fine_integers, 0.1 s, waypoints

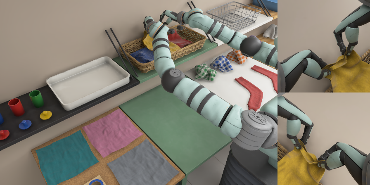R 794 10 471, 61 29 -74, 75 10 65, 0, tips 11 31 105, 19 41 105, 2 40 105. L 793 91 472, 61 -28 -74, -74 12 -66, 0, tips 13 -28 105, 18 -39 104, 2 -38 105. Base. Camera -146 796 1028, 64 -42 -65, -58 -81 -4
79373,991,47138,16768,20811,9327,0,1106,3109,10498,1888,4055,10502,239,4029,10460,79317,9137,47187,-16547,20865,-9108,0,1323,-2765,10461,1765,-3885,10439,227,-3775,10539,0,0,0

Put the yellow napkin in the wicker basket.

78098,625,47148,17444,21398,8546,25,1539,5368,9577,1582,2758,9933,365,3474,10160,78047,8759,47160,-17188,21463,-8363,0,1454,-4799,9722,1574,-2579,9837,389,-3157,10190,52,-3,1
